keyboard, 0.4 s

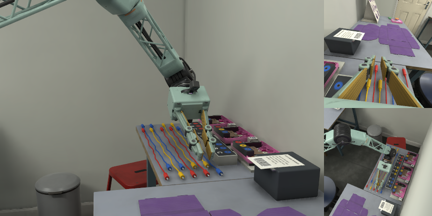R 117 319 899, 17 50 -85, -98 0 -19, 20. Base. Camera 385, 0 21 98, 100 0 0

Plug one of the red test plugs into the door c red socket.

> f6
